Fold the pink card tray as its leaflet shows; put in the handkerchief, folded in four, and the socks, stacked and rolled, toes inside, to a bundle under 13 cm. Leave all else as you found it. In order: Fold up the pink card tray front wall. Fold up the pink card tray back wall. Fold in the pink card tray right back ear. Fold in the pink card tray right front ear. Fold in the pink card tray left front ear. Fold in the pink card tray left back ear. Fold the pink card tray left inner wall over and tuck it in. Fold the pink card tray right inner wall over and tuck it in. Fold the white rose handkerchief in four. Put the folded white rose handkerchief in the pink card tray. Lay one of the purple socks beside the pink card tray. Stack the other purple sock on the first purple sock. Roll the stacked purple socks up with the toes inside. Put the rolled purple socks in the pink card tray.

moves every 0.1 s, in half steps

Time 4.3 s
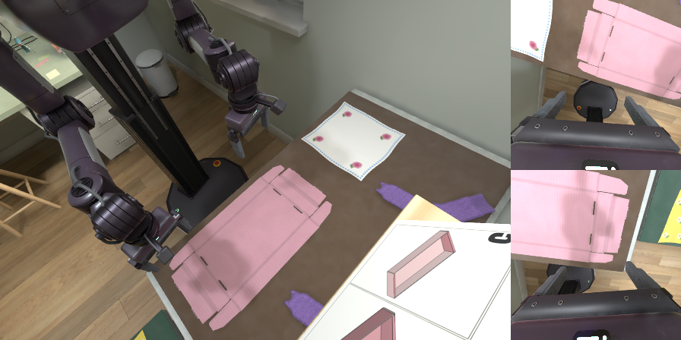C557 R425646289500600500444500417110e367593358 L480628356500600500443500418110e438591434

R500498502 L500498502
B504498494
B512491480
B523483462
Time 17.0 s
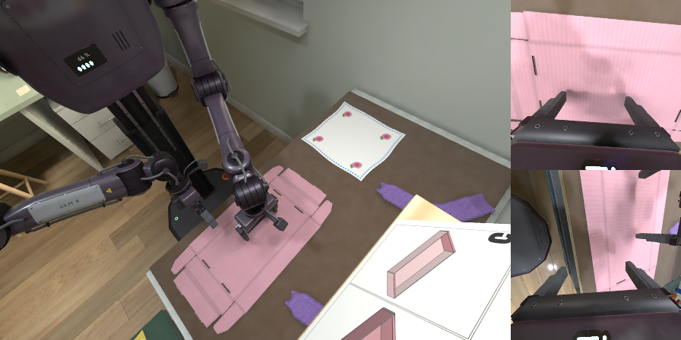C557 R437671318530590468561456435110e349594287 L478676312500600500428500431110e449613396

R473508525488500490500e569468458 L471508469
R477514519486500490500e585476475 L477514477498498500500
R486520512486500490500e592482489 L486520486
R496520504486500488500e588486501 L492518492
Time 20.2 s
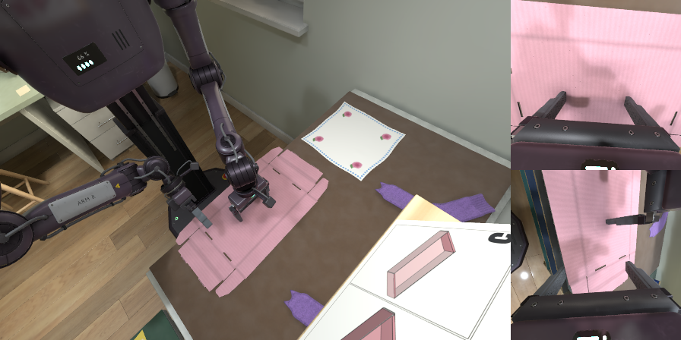C557 R434674316545577454554436445110e375584278 L472680328500600500427500432110e443615414

R504480498500500500500
R508482500504500504500
R512480498510500506500
R516480499514500508500
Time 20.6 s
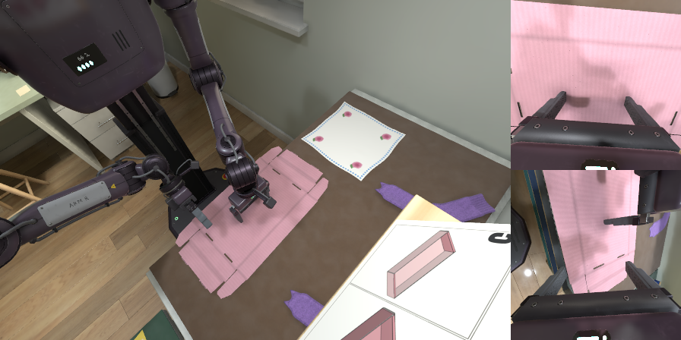C557 R435670315542580457556440443110e367584277 L472680328500600500428500431110e443615413

R518482493514500508500
R524482489514500508500
R527482485514502508500
R529484485514502506500
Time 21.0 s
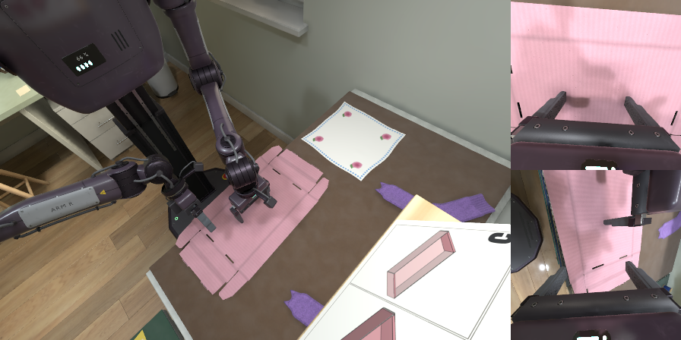C557 R437668313533588465562452439110e347593287 L473680327501600499428500430110e443615413

R525490481512502506500
R519492483508502502500
R517492485
R518492489
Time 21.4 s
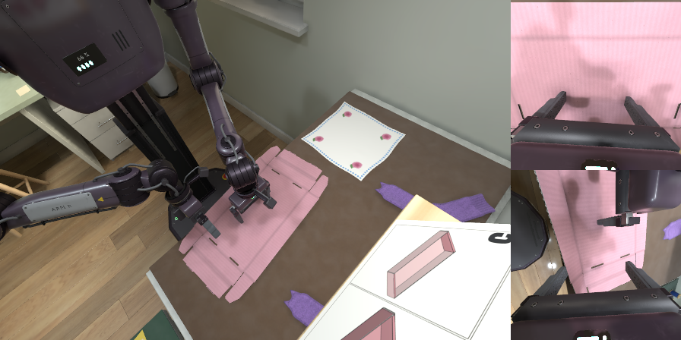C557 R441667309530591470564458436110e341599296 L473680327501600499427500431110e444615413

R512498492500502500500
R510500492
R508502492
R506502496
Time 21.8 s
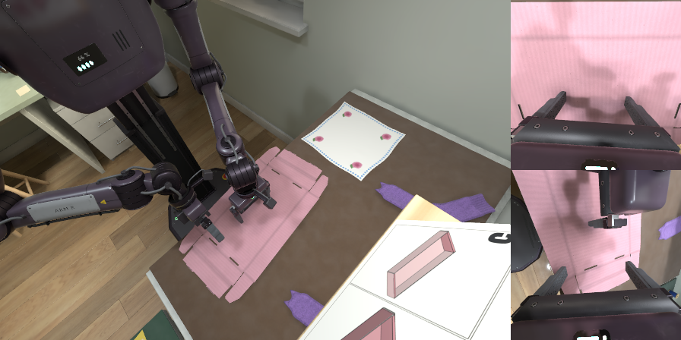C557 R443667307529591470564458435110e343601298 L473680327501600499427500431110e444615413

hold
R500498502
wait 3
R500498504
hold
R500498504
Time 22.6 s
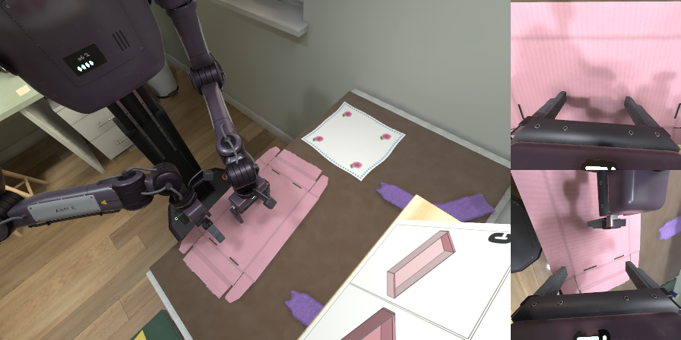C557 R444667307529591470563458435110e343601298 L473680327501600499427500431110e443615413

hold
hold
R494494510494498494491
R487488520488496488482
R479488521486498488500 L496510512
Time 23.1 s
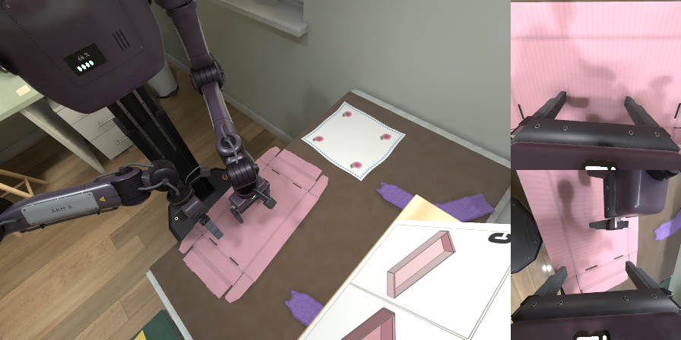C557 R442666309534588466562452438110e344596290 L473680327501600499427500431110e444615413

R477490525488498488473e538454441 L496508512
R473492529490498488500e552462454 L494508514
R471494533490498490500e577466461 L492508514
R471496531490498490491e597470473 L489508516
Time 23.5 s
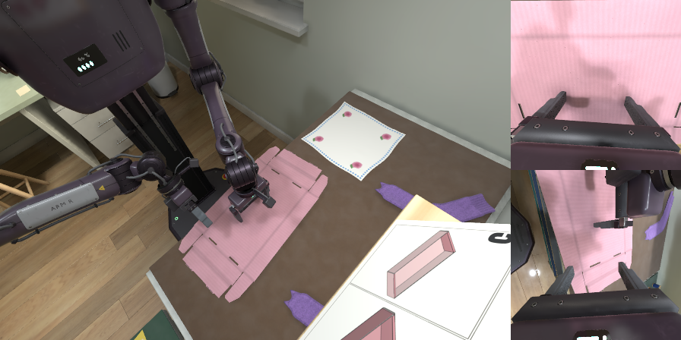C557 R437664314543581460558442443083e357586278 L472680328501600499427500431110e443615414

R471500525490498492500e604478491 L489508516
R471502521490500494500e604496513 L489508516
R475502517492500494500e589514531 L490508514
R484502511e533524529
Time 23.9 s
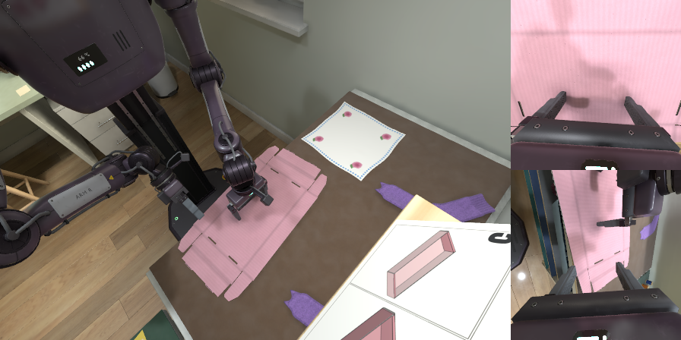C557 R432664318549575456555434448074e379584280 L471680330501600499427500431110e443615416

Re475534521
Re445534516
Re419546521
R496500502e425538524
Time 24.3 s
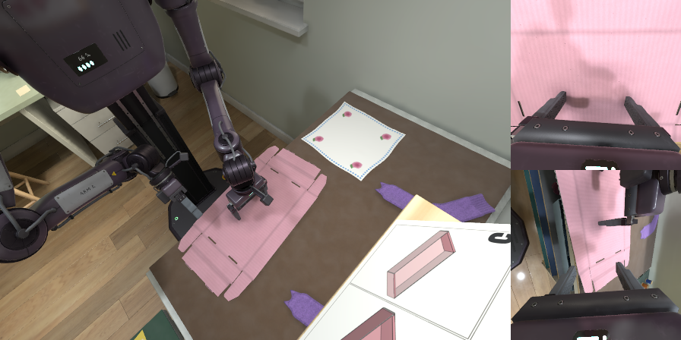C557 R431664319548575455555434448074e370591283 L470680330501600499427500431110e443615416

Re433530524
Re435528528
Re437524530
Re439522534
